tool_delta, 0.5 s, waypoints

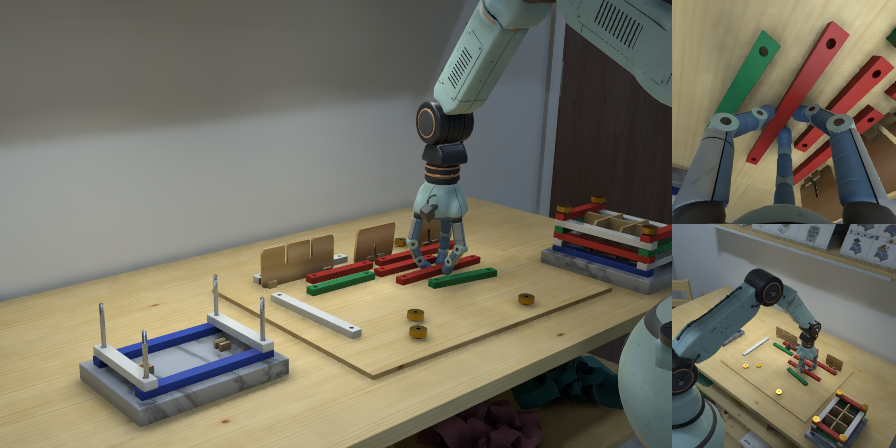R 186 491 1431, 1 100 0, -63 0 78, 24, tips 0 -20 147, 16 10 147, -17 11 147. Base. Camera 514, 0 28 96, 100 -1 0

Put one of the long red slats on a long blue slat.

R507501482500501499483t500507497i495495497m504495497 B500500500
